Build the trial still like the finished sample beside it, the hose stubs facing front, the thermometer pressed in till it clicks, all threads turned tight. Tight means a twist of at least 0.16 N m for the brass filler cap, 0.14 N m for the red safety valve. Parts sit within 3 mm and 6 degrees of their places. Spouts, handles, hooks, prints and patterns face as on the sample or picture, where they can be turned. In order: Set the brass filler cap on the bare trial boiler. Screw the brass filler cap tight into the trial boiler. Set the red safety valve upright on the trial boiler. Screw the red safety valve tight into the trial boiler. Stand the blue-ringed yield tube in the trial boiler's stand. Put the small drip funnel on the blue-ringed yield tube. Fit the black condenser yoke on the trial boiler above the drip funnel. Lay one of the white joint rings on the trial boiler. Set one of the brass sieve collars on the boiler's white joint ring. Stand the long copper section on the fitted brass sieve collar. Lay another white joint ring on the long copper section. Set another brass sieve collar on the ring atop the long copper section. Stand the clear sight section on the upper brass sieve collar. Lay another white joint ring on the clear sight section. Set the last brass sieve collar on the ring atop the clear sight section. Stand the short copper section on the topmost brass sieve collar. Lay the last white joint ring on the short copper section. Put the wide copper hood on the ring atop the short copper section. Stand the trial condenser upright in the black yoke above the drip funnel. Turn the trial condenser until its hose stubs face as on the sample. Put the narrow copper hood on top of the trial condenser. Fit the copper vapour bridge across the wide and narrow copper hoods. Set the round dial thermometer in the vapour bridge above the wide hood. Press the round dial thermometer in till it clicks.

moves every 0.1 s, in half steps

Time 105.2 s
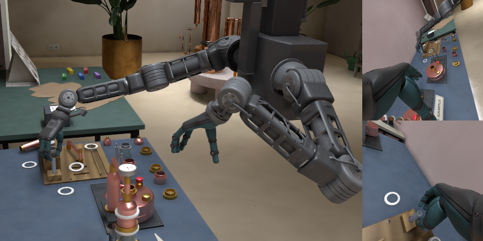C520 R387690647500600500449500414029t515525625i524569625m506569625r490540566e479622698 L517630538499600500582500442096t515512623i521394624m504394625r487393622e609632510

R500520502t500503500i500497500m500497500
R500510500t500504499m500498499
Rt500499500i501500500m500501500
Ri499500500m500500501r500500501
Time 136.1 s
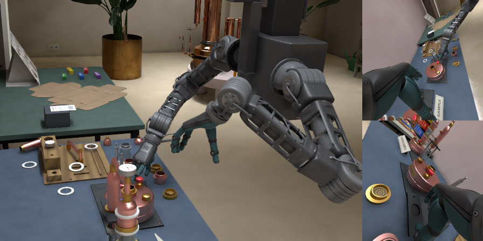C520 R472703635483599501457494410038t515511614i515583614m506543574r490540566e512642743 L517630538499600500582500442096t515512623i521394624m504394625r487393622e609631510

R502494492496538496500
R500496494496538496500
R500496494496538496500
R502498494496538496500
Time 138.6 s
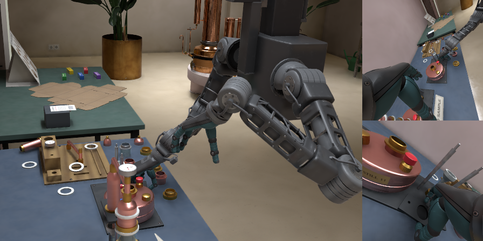C520 R471713631495600504401495484038t515511613i515583614m506543574r490540566e531665719 L517630538499600500582500442096t515512623i521394624m504394625r487393622e609632510

R500518500
R500514500t500504495i500495495
Rt499500502i499498501
Rt499505502i500494500m500500498r500500498
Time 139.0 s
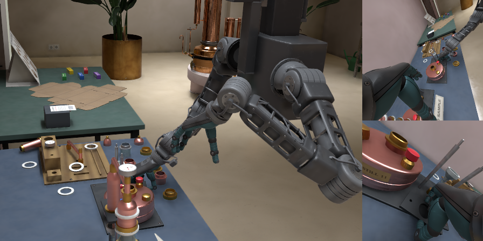C520 R471714631494600504401495484032t515514609i516578608m506543574r490540566e530665719 L517630538499600500582500442096t515512623i521394624m504394625r487393622e609631510

R502502500t500510500i501489499m500500497r500500497
R502500500t501513498i501488498m500500497r500500497
R504494500i502488497m500500497r500500497
R504484500m500500497r500500497
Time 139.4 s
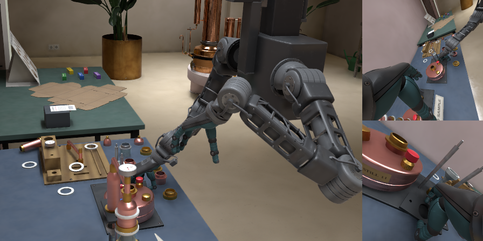C520 R471714631495600504401495484030t515516610i516577609m506543570r490540562e530665719 L517630538499600500582500442096t515512623i521394624m504394625r487393622e609632510

R500470500m500500497r500500497
R498464500m500500497r500500497
R498464500
R500474502i501489497m500500497r500501497
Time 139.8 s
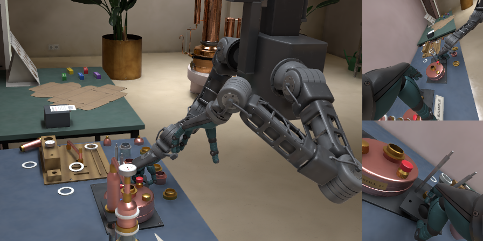C520 R471707631495600504401495484030t515516610i516577609m506543566r490540558e530665719 L517630538499600500582500442096t515512623i521394624m504394625r487393622e609631510

hold
hold
Rm500501498r500501499
hold
R500488498
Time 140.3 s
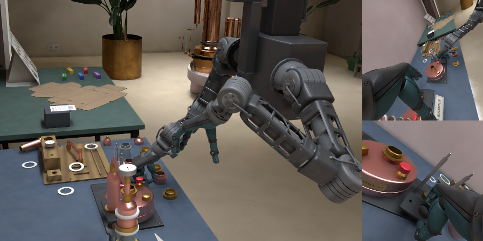C520 R471706631495600504401495484030t515516610i516577609m506544563r490542556e529664719 L517630538499600500582500442096t515512623i521394624m504394625r487393622e609631510

R498470498
R496452498t502513497m500501500r500501500
R494440498
R494424498e474494493
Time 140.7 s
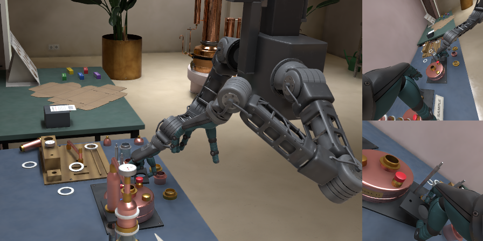C520 R471698631495600504401495484031t516516609i516577609m506545563r490543556e528664719 L517630538499600500582500442096t515512623i521394624m504394625r487393622e609631510

R492406498
R488394500
R486390499500498500500
R482392499
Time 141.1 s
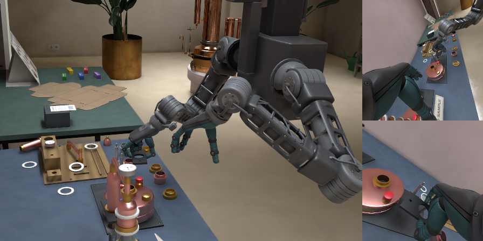C520 R468677631495600504401495484030t516517609i516577609m506545563r490543556e521663715 L517630538499600500582500442096t515512623i521394624m504394625r487393622e609632510

R478396499502498500500
R474412499502496500500e453480470
R472436497500496500500e459480479
R470468493500492500500
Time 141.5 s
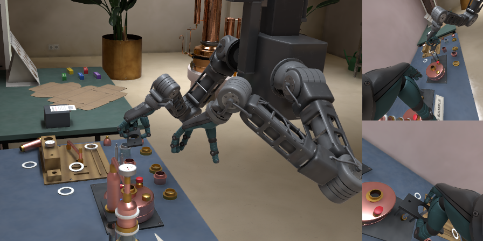C520 R463659630494600504402495481029t517517609i516578609m506545563r490543556e512659709 L517630538499600500582500442096t515512623i521394624m504394625r487393622e609631510

R465498483498486498500
R453518476498482498500
R441528472498484498500
R443524474498488500500
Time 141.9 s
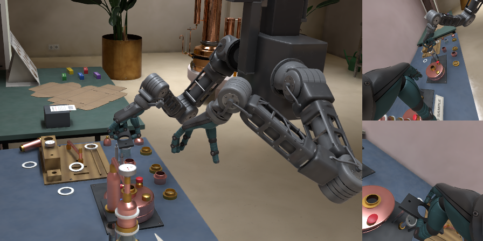C520 R454661626496600503404497471029t517517609i516578609m506545563r490543556e509657707 L517630538499600500582500442096t515512623i521394624m504394625r487393622e609631510

R459512475498492500500t499510498i502488496
R477502483
R492498492500498502500
hold
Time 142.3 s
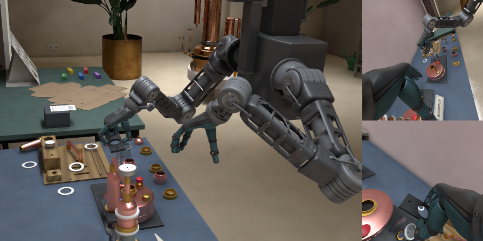C520 R448663622495600502406496467029t516517609i516578609m506545563r490543556e506656705 L517630538499600500582500442096t515512623i521394624m504394625r487393622e609631510

hold
hold
hold
hold
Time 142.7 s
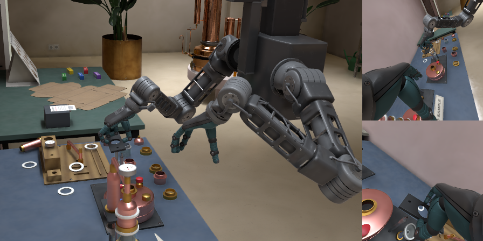C520 R449663623495600502406496467029t516517609i516578609m506545563r490543556e507656705 L517630538499600500582500442096t515512623i521394624m504394625r487393622e609631510

hold
hold
hold
hold
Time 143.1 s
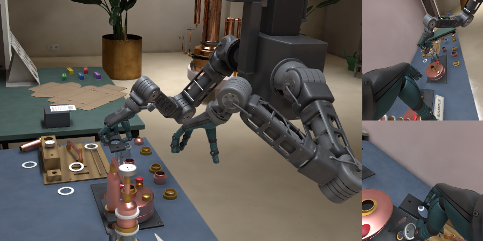C520 R449663623495600502406496467029t516517609i516578609m506545563r490543556e507656705 L517630538499600500582500442096t515512623i521394624m504394625r487393622e609631510

hold
hold
hold
hold
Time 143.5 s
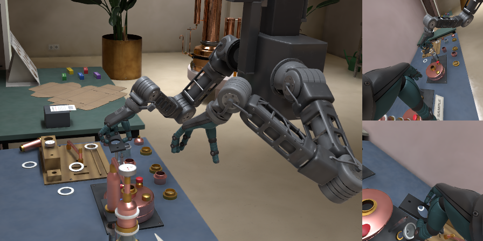C520 R449663623495600502406496467029t516517609i516578609m506545563r490543556e507656705 L517630538499600500582500442096t515512623i521394624m504394625r487393622e609631510

hold
hold
hold
hold
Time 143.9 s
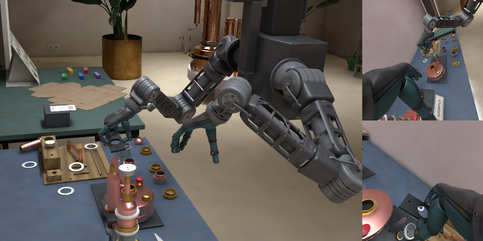C520 R449663623495600502406496467029t516517609i516578609m506545563r490543556e507656705 L517630538499600500582500442096t515512623i521394624m504394625r487393622e609631510

hold
hold
hold
R502506510494498504500
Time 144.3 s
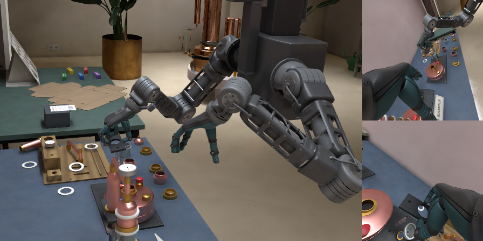C520 R449663623495600502406496467029t516517609i516578609m506545563r490543556e507656705 L517630538499600500582500442096t515512623i521394624m504394625r487393622e609631510

R509512522486498509500
R515518531482498513500
R515518531480498513500
R511518522486498509500
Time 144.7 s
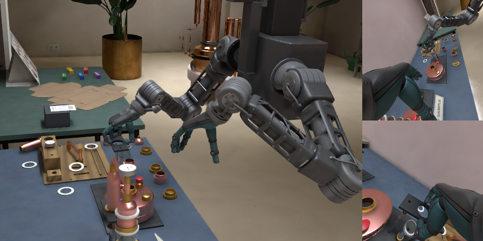C520 R451666627487599491407485467029t516517609i516578609m506545563r490543556e514659716 L517630538499600500582500442096t515512623i521394624m504394625r487393622e609631510

R504518512492498504500
R500518502
R500518500
R500518500
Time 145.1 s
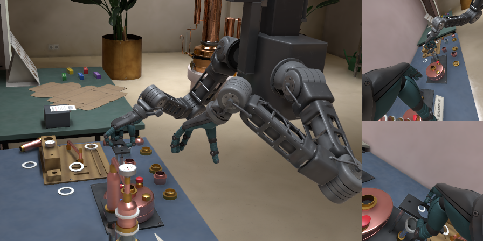C520 R451670629486598487408482466029t516517609i516578609m506545563r490543556e518660720 L517630538499600500582500442096t515512623i521394624m504394625r487393622e609631510

R500518500
R500518500
R500516500
R500510500
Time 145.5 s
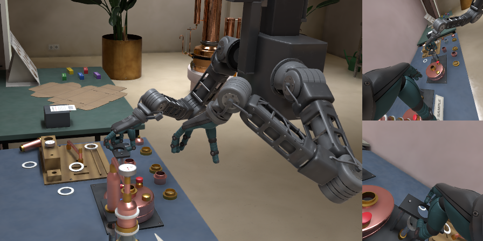C520 R451674629486598488407482466029t516517609i516578609m506545563r490543556e520660720 L517630538499600500582500442096t515512623i521394624m504394625r487393622e609631510

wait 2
R500502500t500505499i501494498
Rt501500500i500499500
Rt500498504i500502504
Rt499497507i499504507
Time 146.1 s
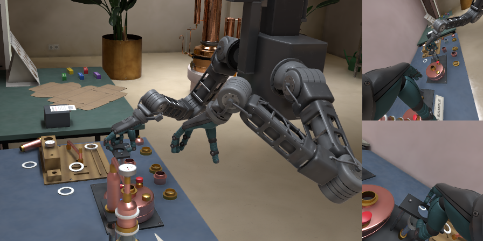C520 R451674629486598487408482466031t516516610i516578610m506545563r490543556e520660721 L517630538499600500582500442096t515512623i521394624m504394625r487393622e609631510

Ri500504506
hold
R500492500t500499500m500499502r500499502
R500478500t500498500i500501500m500498506r500499505
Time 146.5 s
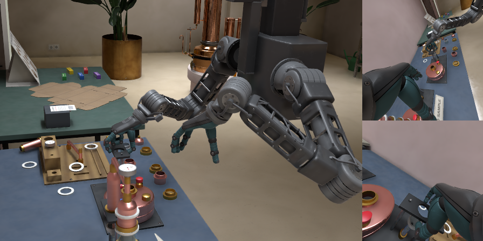C520 R451674629486598488407482466035t515513615i516582616m506545563r490543556e520660721 L517630538499600500582500442096t515512623i521394624m504394625r487393622e609631510

R496464498t500497500m500498507r500497506
R492456496500498500500t500497500m500499507r500498506e472488493
R472460491502492498500t500499498i500500498m500500506r500499505e460482487
R441470484504488498500r500500504
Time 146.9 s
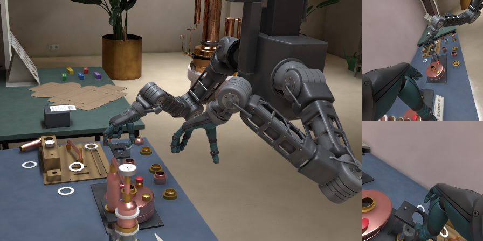C520 R449666628486598488408483464038t515510615i516583616m506543572r490540564e514658719 L517630538499600500582500442096t515512623i521394624m504394625r487393622e609632510

R411488477504482498500i499500499
R395508474504476498500
R393530478506472496500
R397552482508470496500
